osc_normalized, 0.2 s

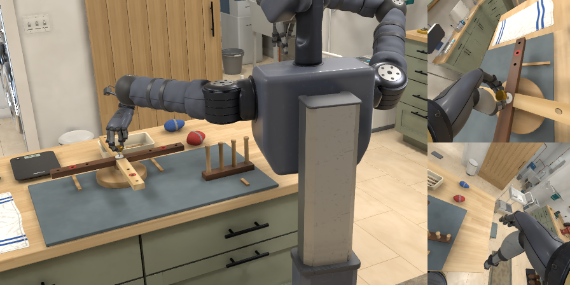R 466 -45 1353, 0 0 -100, 100 0 0, 96, tips 15 -12 123, 21 106 124, 4 106 125, -13 107 122, -28 104 102. L 528 528 1034, 0 0 -100, 81 -59 0, 21, tips 15 -28 124, 24 -64 126, 6 -65 125, -10 -43 56, -22 -42 51. Base. Camera -1292 456 1771, 91 -13 -38, -16 -99 -5

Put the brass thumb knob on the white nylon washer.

[0.000, 0.000, 0.000, 0.000, 0.000, 0.000, -1.00, 0.000, 0.000, 0.000, 0.000, 0.000, 0.000, 0.000, 0.000, 0.000, 0.000, 0.000, 0.000, 0.000, 0.000, 0.000, 0.009, 0.010, -0.009, 0.000, 0.000, 0.000, 0.87, 0.000, 0.000, 0.000, 0.000, 0.000, 0.000, 0.000, 0.000, 0.000, 0.000, 0.000, 0.000, 0.000, 0.000, 0.000, 0.000, 0.000, 0.000]
